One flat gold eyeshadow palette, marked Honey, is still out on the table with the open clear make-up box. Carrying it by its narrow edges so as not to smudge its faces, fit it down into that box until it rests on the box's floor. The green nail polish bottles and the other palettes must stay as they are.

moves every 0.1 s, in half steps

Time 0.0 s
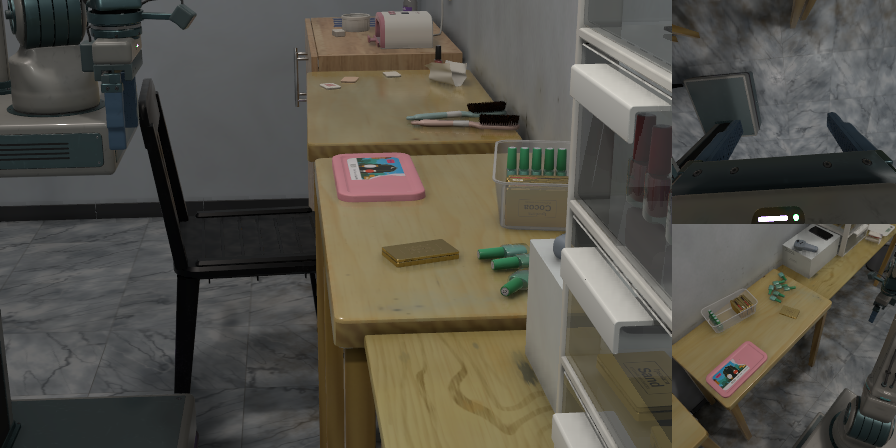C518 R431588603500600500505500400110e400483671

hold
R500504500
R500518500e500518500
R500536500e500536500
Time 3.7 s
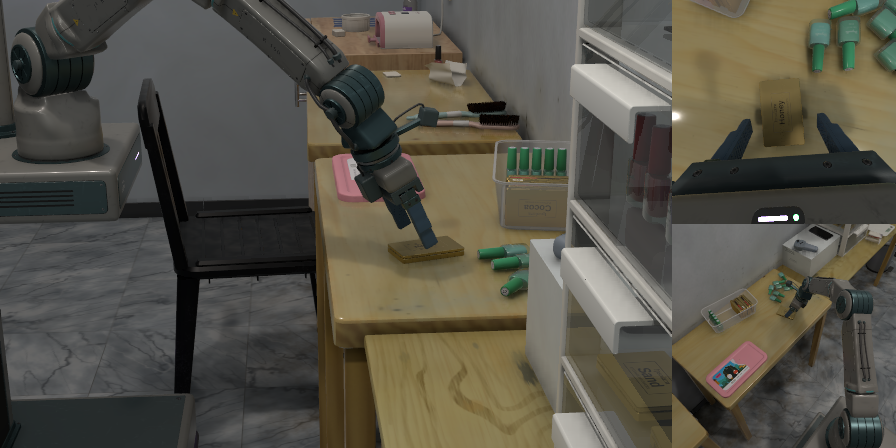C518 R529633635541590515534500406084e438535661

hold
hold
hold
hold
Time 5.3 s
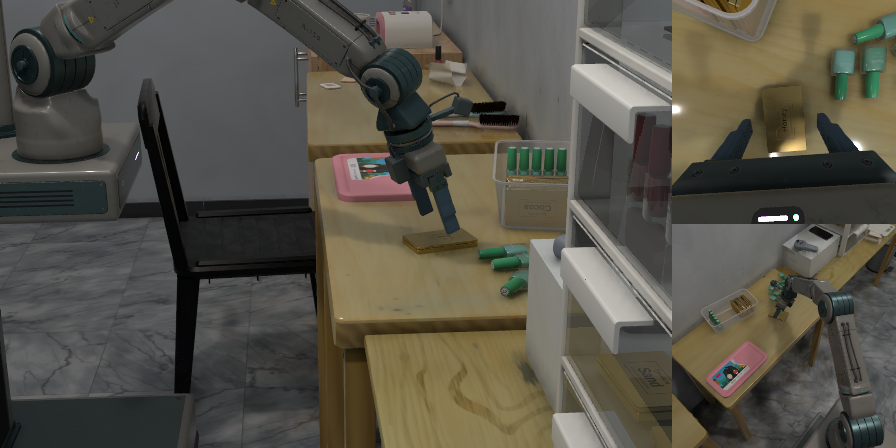C518 R537633646532594511533500406084e448536672

R502542502
R500530500
hold
R500504500
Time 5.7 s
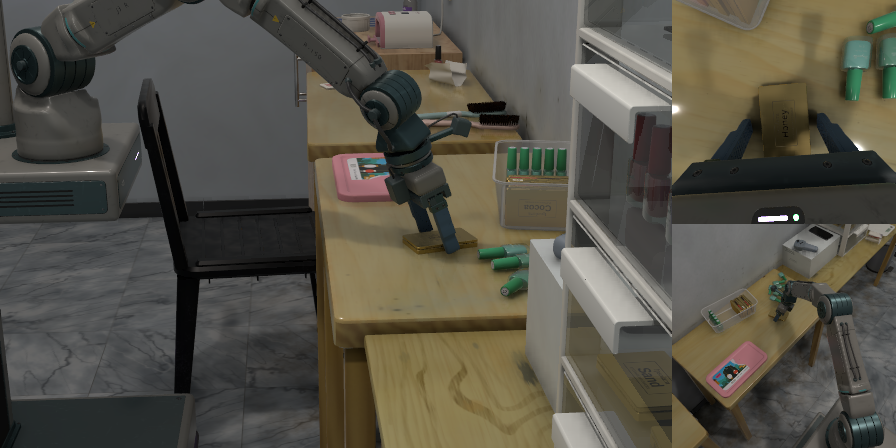C518 R538639647532594512534500406084e449540670

hold
R500500500500500500466
hold
hold
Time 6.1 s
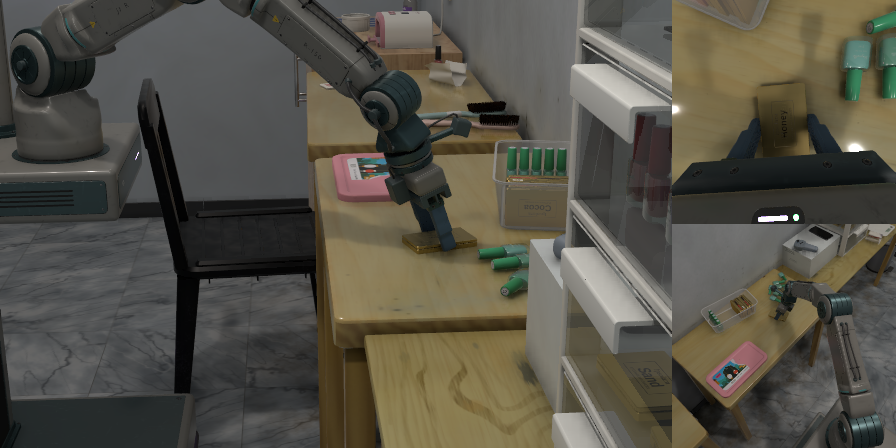C518 R538639647533594512534500406059e449540670

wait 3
R500478500
R500450500
R502418502498504500500
R506400506500510502500
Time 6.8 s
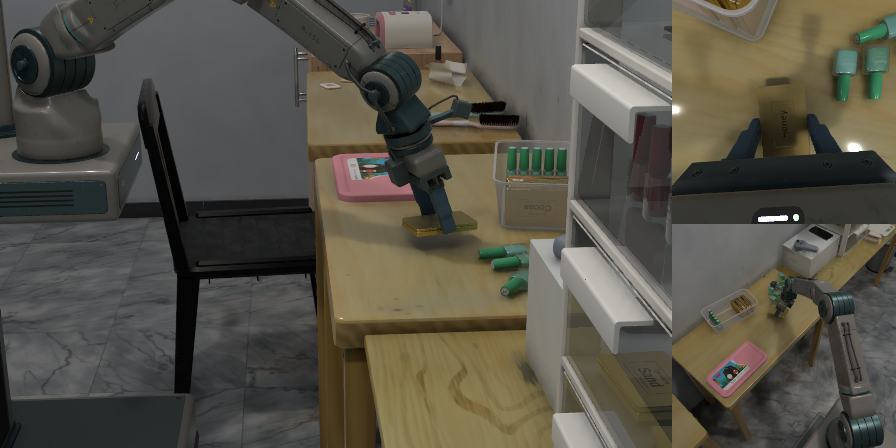C518 R538630646533594511533500406059e447535672

R519390521500518502500
R532398538500522500500
R553430563500524500500
R568466580500524500500
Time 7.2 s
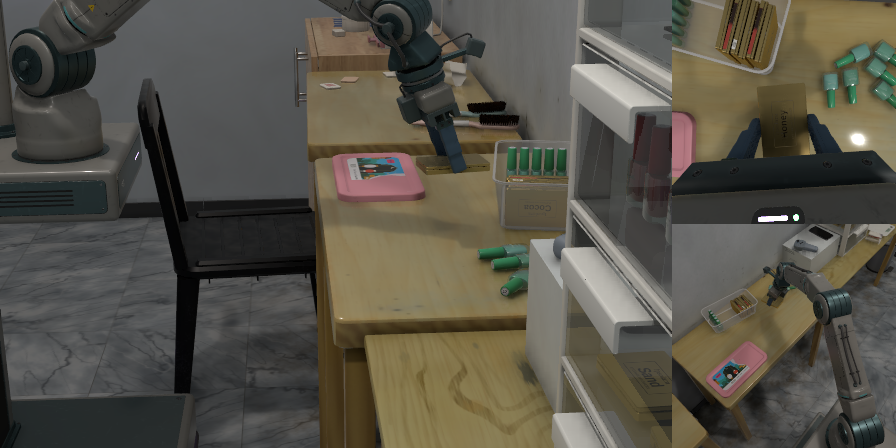C518 R544610654534594506518500402059e448527682

R579490592500526500500
R579498594498526500500
R577500594498524500500
R577504594500524498500
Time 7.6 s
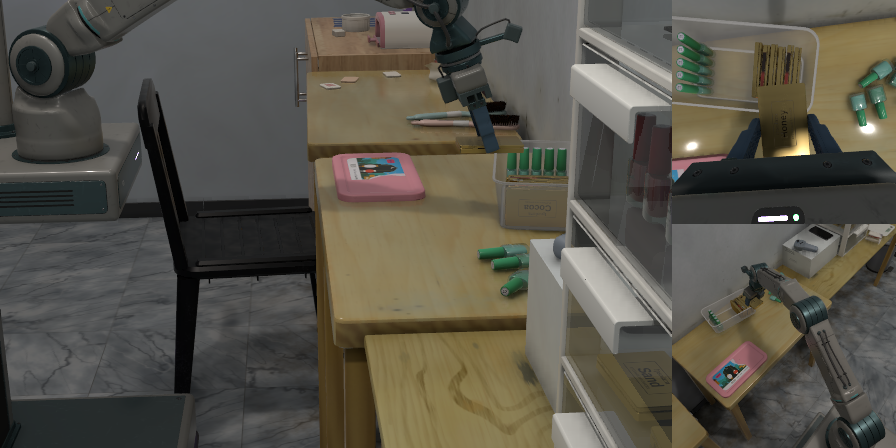C518 R560609674533594500500500400059e458534697

R575508592500522498500
R572514586500518500500
R555522565500512500500
R534526542500506498500
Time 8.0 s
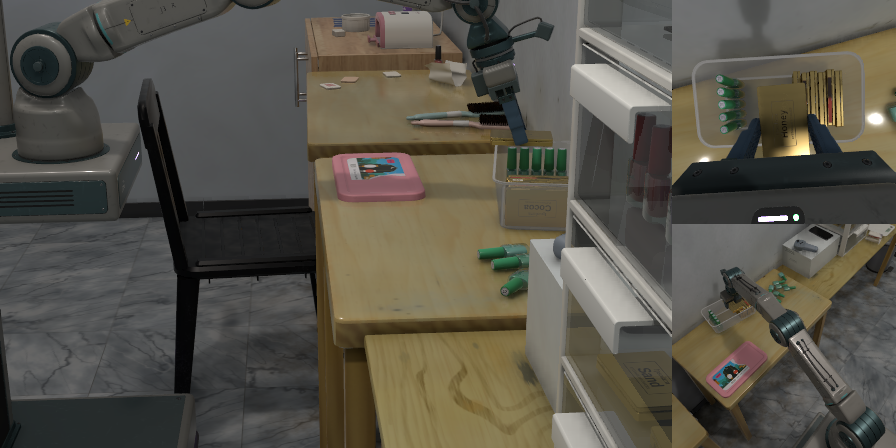C518 R574612691533594495487500401059e468550708

R515516519500502498500
hold
hold
hold
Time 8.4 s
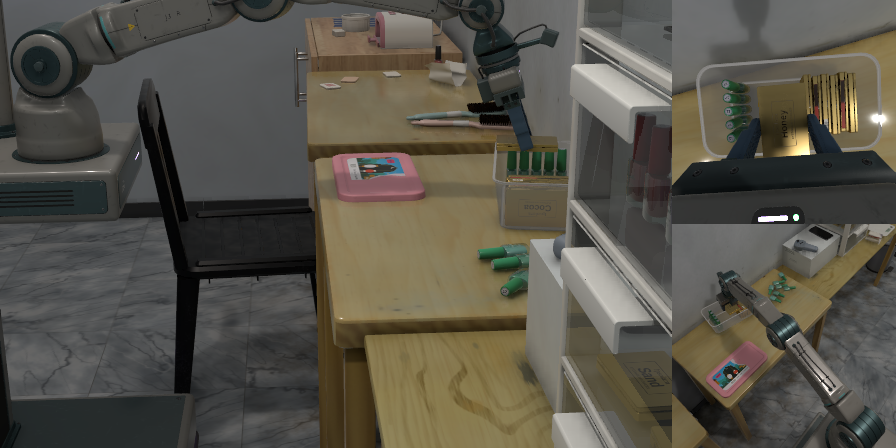C518 R576614693534594495486500401059e470554709

hold
hold
R518506509500500496500
R531516520498502492500
R529536519498502492500
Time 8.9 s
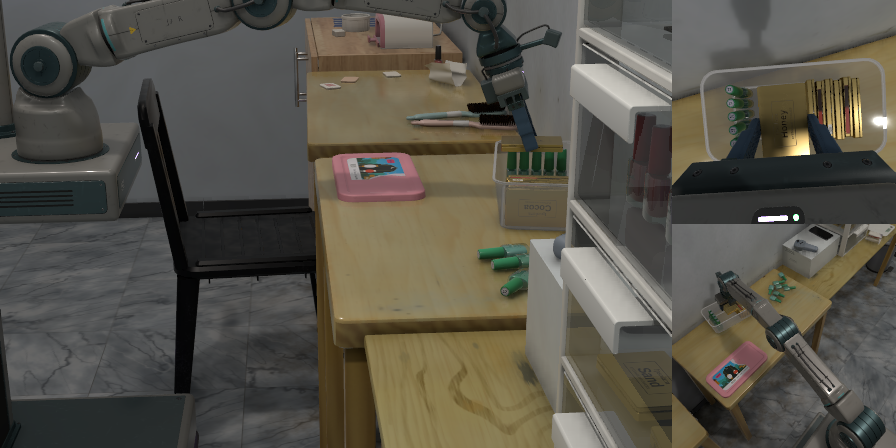C518 R580616695536593495485500401059e471558710

R517544511498502492500
R508552500
R502560500
R500562500
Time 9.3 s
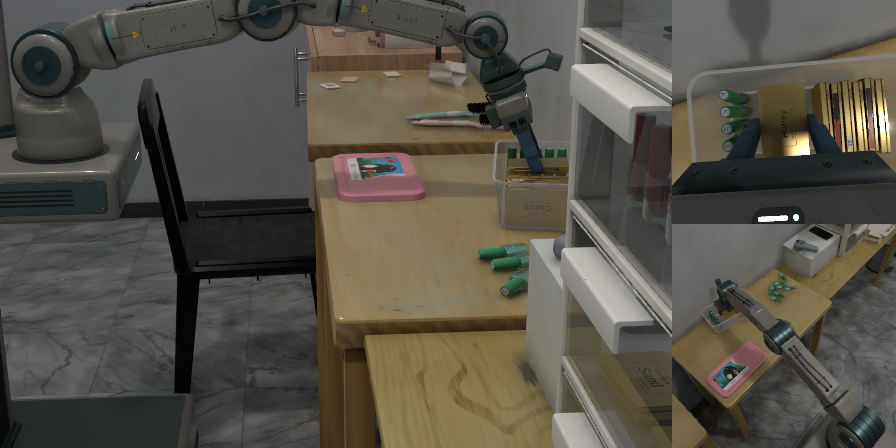C518 R582627697539592494484500401059e472562711

R498556500500500500508
R500544500
R500532500
R500522500
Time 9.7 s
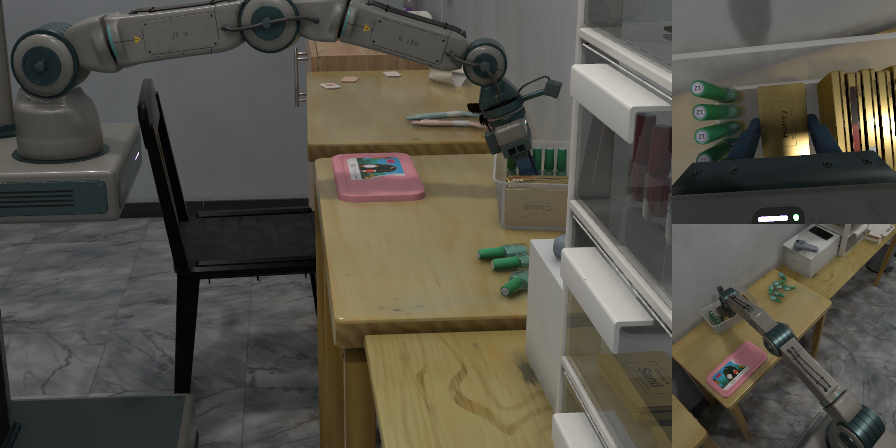C518 R582636697539592494484500401059e473567711

R498520500
R500512500
hold
hold
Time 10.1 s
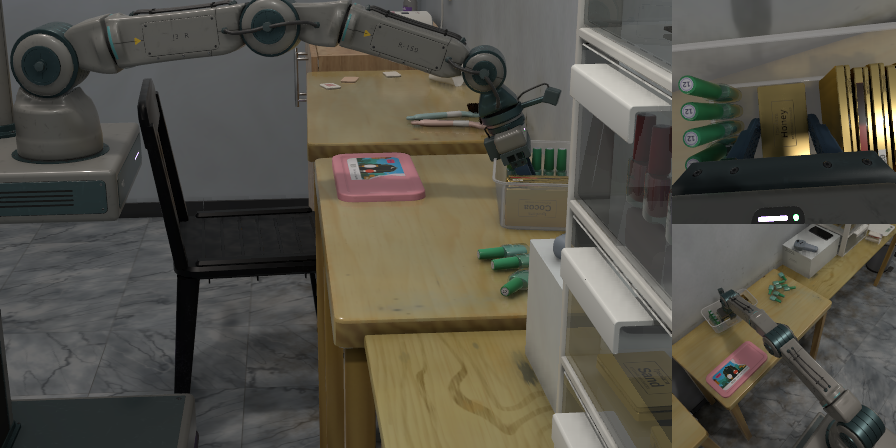C518 R582639697539592494484500401059e473568711

R500504500498500500510
R500504500500500500506
hold
hold
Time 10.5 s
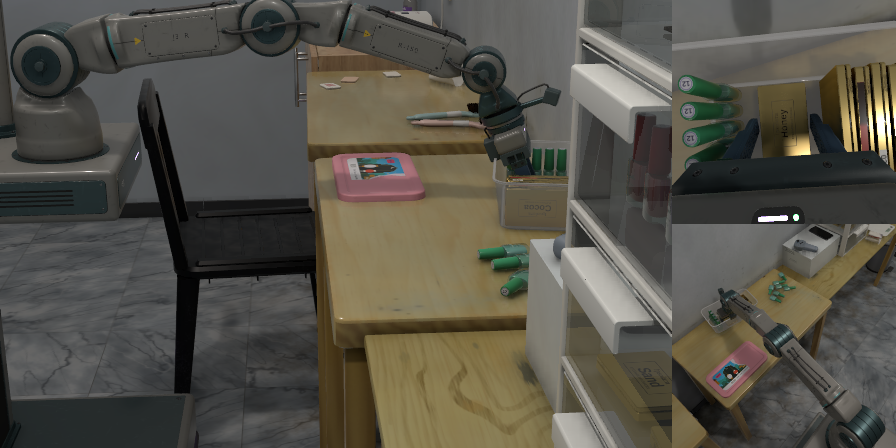C518 R582639697539592494484501401065e473568711

R500498500498500500500
R496484500
R492466502
R486442501
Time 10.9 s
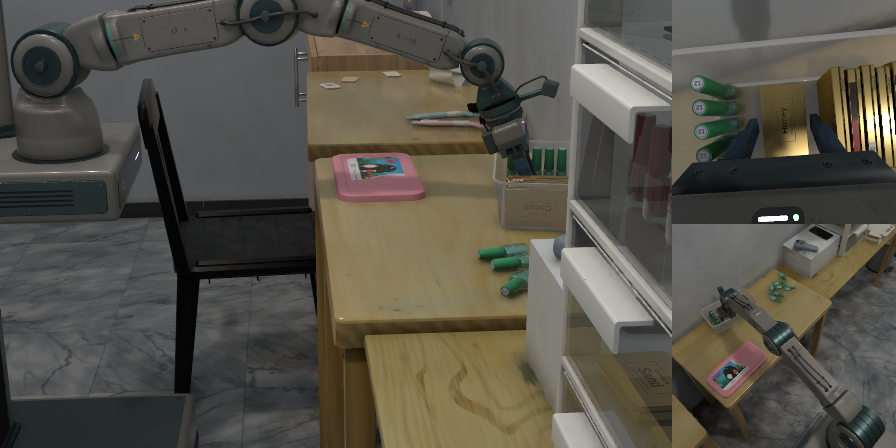C518 R581634697539592494484500401065e473564711

R482428503
R478418503
R478416503
R478416503
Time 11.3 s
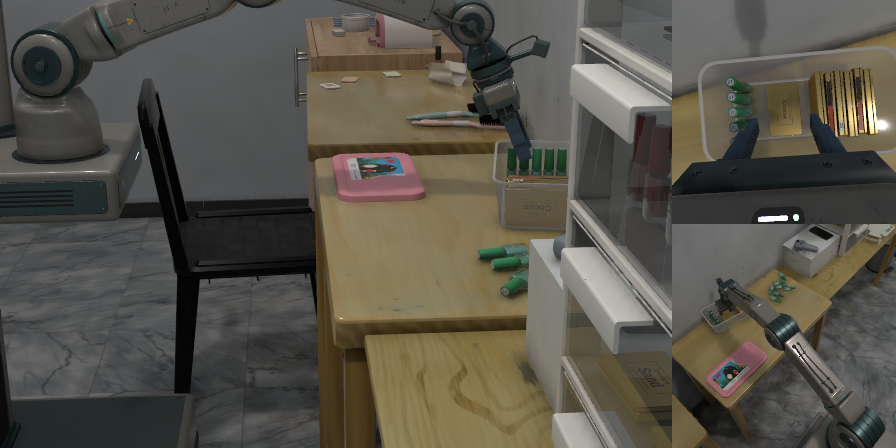C518 R576617698539592493484500401065e468549712

R480418503500500500540
R482432503500500500540
R486450501500500500526
R494474500
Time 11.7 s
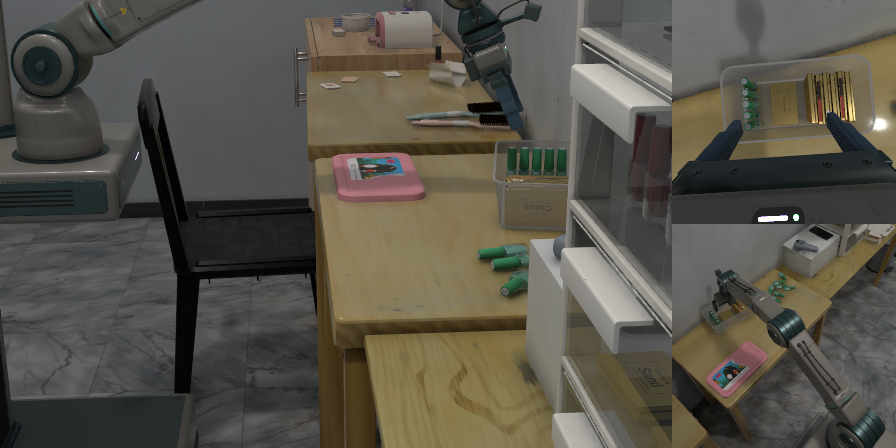C518 R573604698540592493485500401109e464538713

R498490500
hold
hold
hold
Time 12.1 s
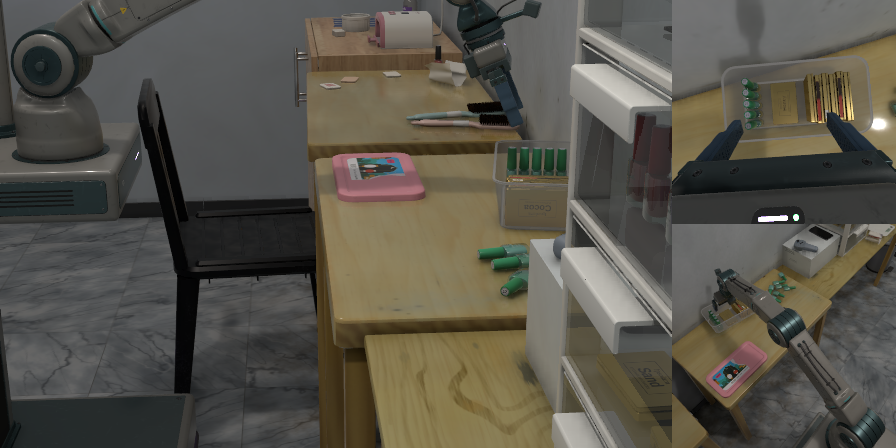C518 R573604698540592493485500401109e463538713

hold
hold
hold
hold
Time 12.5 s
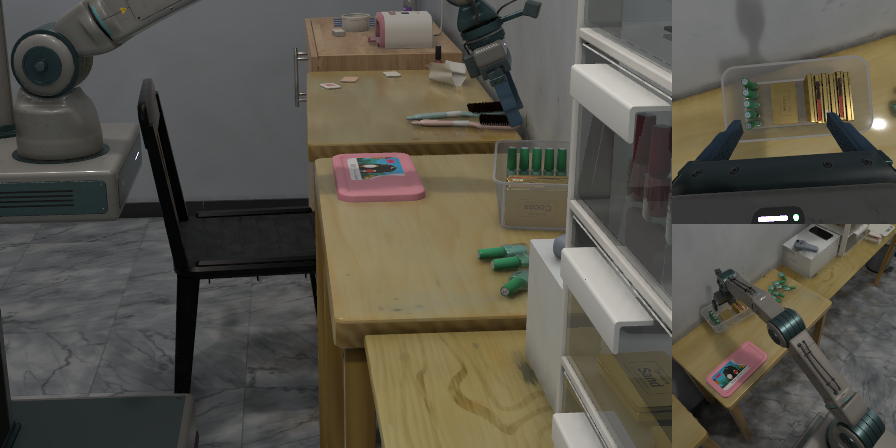C518 R573604698540592493485500401109e463538713

hold
